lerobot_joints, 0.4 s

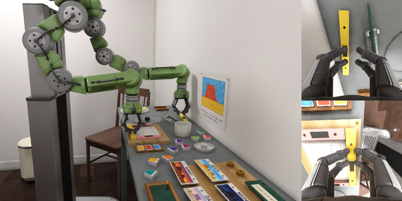R joints -16 -54 68 83 142 119 -34, 314 -123 44, -1 3 -100, -98 -17 1, 9, tips 18 -12 143, 18 13 145, -18 13 145, -18 -14 145. L joints 2 19 34 40 38 -115 39, 598 211 50, 0 0 -100, -100 -5 0, 20, tips 18 18 147, 18 -18 146, -18 -17 146, -18 17 146. Torso joints 765. Base. Camera 381 -1184 413, 2 98 -20, 100 -2 1
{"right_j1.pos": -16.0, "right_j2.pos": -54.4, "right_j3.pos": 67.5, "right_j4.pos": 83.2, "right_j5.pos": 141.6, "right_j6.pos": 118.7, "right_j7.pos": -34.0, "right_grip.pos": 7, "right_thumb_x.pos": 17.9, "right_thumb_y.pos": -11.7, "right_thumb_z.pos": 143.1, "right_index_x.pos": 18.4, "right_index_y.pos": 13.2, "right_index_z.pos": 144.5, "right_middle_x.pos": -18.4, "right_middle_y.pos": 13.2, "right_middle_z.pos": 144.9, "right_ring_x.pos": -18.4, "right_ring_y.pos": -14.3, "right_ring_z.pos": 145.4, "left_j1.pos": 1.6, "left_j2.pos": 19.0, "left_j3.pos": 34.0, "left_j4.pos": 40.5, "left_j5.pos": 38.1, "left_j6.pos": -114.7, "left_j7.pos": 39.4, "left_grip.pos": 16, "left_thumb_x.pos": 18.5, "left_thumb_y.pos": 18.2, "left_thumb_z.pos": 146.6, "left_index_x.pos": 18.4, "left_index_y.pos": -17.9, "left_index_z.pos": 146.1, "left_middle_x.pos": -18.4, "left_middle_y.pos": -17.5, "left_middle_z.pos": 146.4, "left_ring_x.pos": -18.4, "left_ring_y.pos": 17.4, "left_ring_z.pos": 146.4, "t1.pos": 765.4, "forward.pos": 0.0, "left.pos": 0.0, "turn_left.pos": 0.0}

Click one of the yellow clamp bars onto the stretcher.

{"right_j1.pos": -23.3, "right_j2.pos": -52.2, "right_j3.pos": 66.2, "right_j4.pos": 82.4, "right_j5.pos": 140.1, "right_j6.pos": 118.6, "right_j7.pos": -27.2, "right_grip.pos": 31, "right_thumb_x.pos": 19.0, "right_thumb_y.pos": -26.9, "right_thumb_z.pos": 147.1, "right_index_x.pos": 18.4, "right_index_y.pos": 27.3, "right_index_z.pos": 146.8, "right_middle_x.pos": -18.4, "right_middle_y.pos": 26.8, "right_middle_z.pos": 147.0, "right_ring_x.pos": -18.4, "right_ring_y.pos": -27.2, "right_ring_z.pos": 146.7, "left_j1.pos": 1.7, "left_j2.pos": 20.8, "left_j3.pos": 30.1, "left_j4.pos": 39.2, "left_j5.pos": 35.5, "left_j6.pos": -109.6, "left_j7.pos": 36.7, "left_grip.pos": 16, "left_thumb_x.pos": 18.4, "left_thumb_y.pos": 18.1, "left_thumb_z.pos": 146.2, "left_index_x.pos": 18.4, "left_index_y.pos": -18.2, "left_index_z.pos": 146.2, "left_middle_x.pos": -18.4, "left_middle_y.pos": -17.8, "left_middle_z.pos": 146.5, "left_ring_x.pos": -18.4, "left_ring_y.pos": 17.7, "left_ring_z.pos": 146.5, "t1.pos": 765.4, "forward.pos": 0.0, "left.pos": 0.0, "turn_left.pos": 0.0}
